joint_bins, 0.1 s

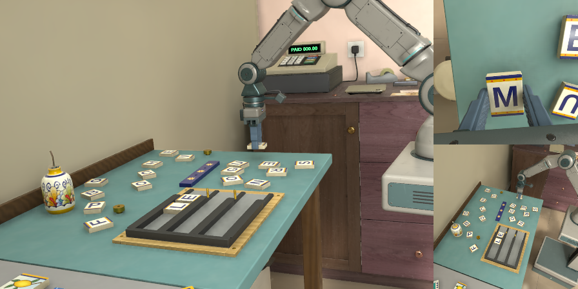R joints 3 38 2 95 -2 46 -13, 605 -11 49, 0 0 -100, -24 97 0, 41. Torso joints 561. Base. Camera -84 1309 398, 52 -82 -22, -85 -52 -8

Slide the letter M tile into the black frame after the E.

127 128 137 128 121 130 107 71 128 128 128 128
